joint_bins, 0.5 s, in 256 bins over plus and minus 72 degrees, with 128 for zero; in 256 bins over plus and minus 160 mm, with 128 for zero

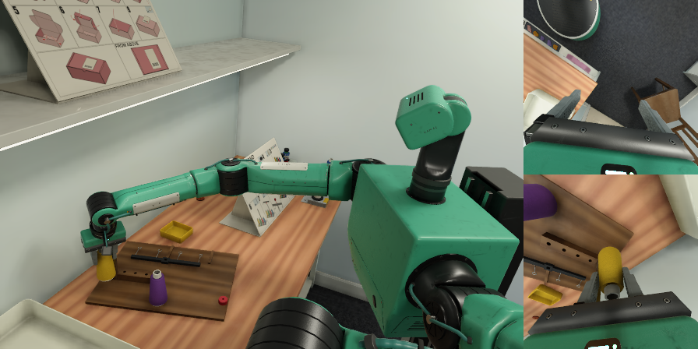R joints 83 17 -89 43 -110 83 -93, 830 -257 133, 14 -24 -96, 86 51 0, 43. L joints 3 116 11 109 119 -94 22, 433 489 427, 0 0 -100, 0 100 0, 110. Torso joints 619. Base. Camera 491 679 881, -11 -89 -43, -99 8 8

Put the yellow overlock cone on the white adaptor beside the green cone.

139 142 131 163 133 149 154 89 128 128 128 128 128 128 128 255 128 128 128 128
